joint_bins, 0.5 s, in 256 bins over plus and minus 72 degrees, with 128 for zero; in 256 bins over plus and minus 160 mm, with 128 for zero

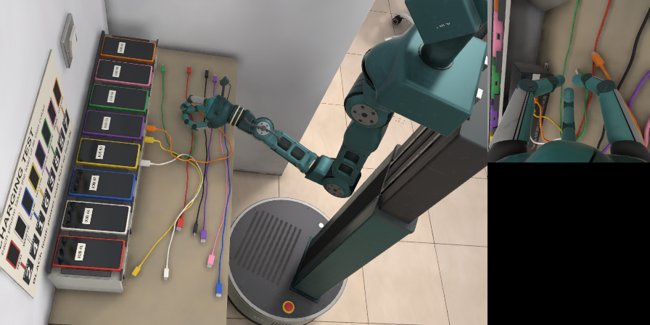R joints 5 -15 114 -117 8 -61, 520 -9 46, 82 5 -56, -56 0 -83, 16, tips 0 -16 152, 13 8 153, -14 8 153. Torso joints 663. Base. Camera 205 733 1228, 7 -49 -87, -89 -41 17

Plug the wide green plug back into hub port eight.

110 130 125 173 88 83 25 128 129 129 128 128 128 129 128 128 128 128 128 128
